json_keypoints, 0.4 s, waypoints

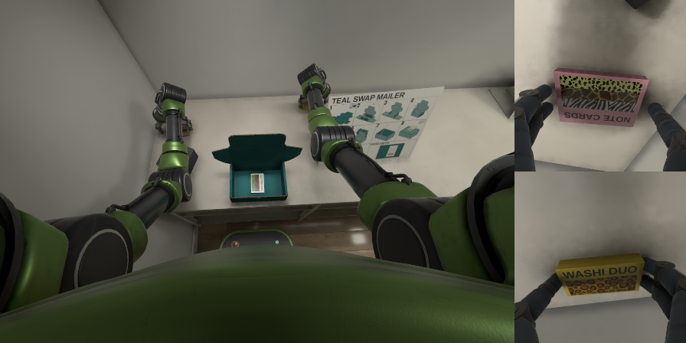R 761 -314 19, 27 -1 -96, 6 100 1, 90, tips 0 -53 146, 12 54 146, -12 54 146. L 649 344 24, 13 2 -99, -18 98 0, 117, tips 0 68 145, 12 -66 147, -12 -66 147. Base. Camera 93 -3 793, 38 -2 -92, -6 -100 0
{"right": {"points": [728.3, -312.8, 134.4, 757.8, -368.6, 18.5, 764.6, -259.0, 19.5], "thumb": [0.0, -52.9, 145.7], "index": [11.5, 54.2, 146.1], "middle": [-11.5, 54.0, 146.3]}, "left": {"points": [633.1, 340.8, 142.8, 637.0, 410.7, 23.8, 661.6, 276.4, 24.0], "thumb": [0.0, 67.9, 145.1], "index": [11.5, -65.8, 147.1], "middle": [-11.5, -65.6, 147.0]}, "base": [0.0, 0.0, 0.000]}

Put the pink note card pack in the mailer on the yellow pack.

{"right": {"points": [727.8, -312.4, 132.5, 757.6, -361.9, 17.1, 763.6, -266.7, 17.2], "thumb": [0.0, -44.4, 146.3], "index": [11.5, 43.6, 147.0], "middle": [-11.5, 45.5, 146.6]}, "left": {"points": [633.2, 341.1, 133.9, 637.6, 408.9, 15.0, 661.4, 279.0, 15.2], "thumb": [0.0, 62.9, 146.1], "index": [11.5, -63.3, 146.9], "middle": [-11.5, -62.6, 147.0]}, "base": [0.2, 0.0, 0.000]}
